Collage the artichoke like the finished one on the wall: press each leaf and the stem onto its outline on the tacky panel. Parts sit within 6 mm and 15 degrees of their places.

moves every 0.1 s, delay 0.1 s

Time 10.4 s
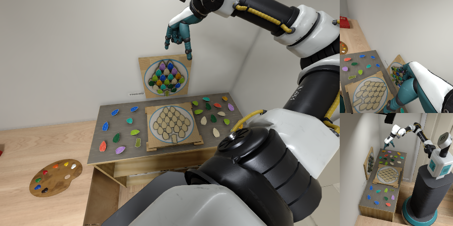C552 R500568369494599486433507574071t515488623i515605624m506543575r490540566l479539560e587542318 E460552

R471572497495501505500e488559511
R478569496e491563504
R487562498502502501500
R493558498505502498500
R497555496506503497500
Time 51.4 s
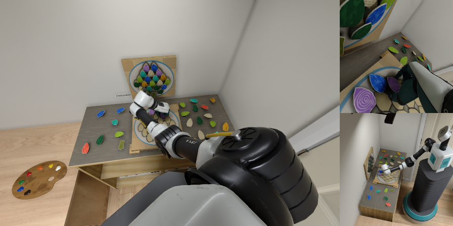C552 R486676383500600500595500530027t515518625i515577626m507543572r490541563l479540558e497614304 E460552

Ri500498500r500500502l500500501
R500497499l500500501
R500496499
R500494499
R500490498
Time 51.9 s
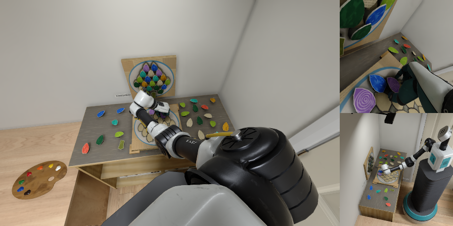C552 R486675383500600500595500530026t515518625i515576626m507543574r491540566l479539559e497614304 E460552

R501485498
R507479494502501500500m499500501
R517476488503503501500
R532479478506505502500
R545485470508508503500
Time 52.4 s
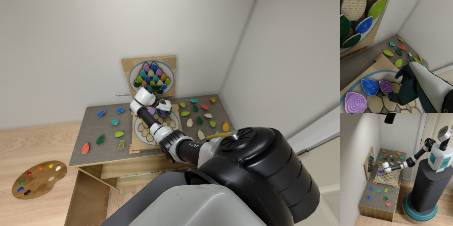C552 R492667379499600504596500527026t515518625i515576626m506543574r491540566l479539559e504620298 E460552

R555492463510510503500
R558496461510511503500
R560499460511511502500
R559499461511511502500
R558502460511511501500
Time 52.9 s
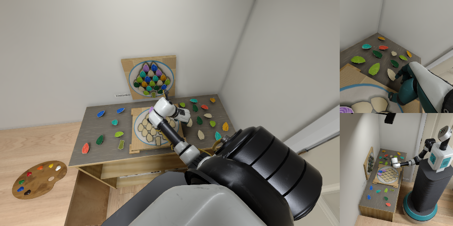C552 R519665362496597522600502510026t515518625i515576626m506543574r491540566l479539559e534630280 E460552

R558505461511511501500
R551513465510510500500
R544519471508509500500
R528520481505506500500
R514516490
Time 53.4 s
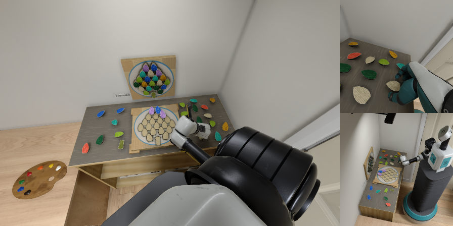C552 R542672348499593537600503495026t515518625i515576626m506543574r491540566l479539559e559626264 E460552

R503508497501501500500
R499503499
hold
hold
hold
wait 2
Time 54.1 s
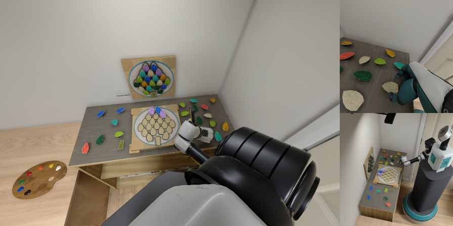C552 R543674347500593538600503494026t515518625i515576626m506543574r491540566l479539559e560625263 E460552

R498499502
hold
hold
hold
R498507500500499499500t500498500i500502500
R498515500
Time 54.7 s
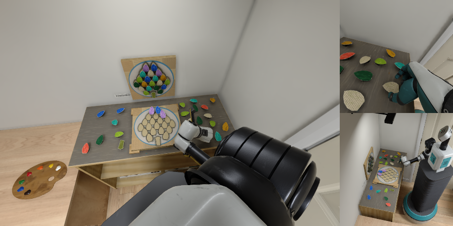C552 R543675347500593538600503494027t515518625i515576626m506543574r491540566l479539559e559626263 E460552

R498519499
R499515499500499500500
R499509500
R499503500
hold
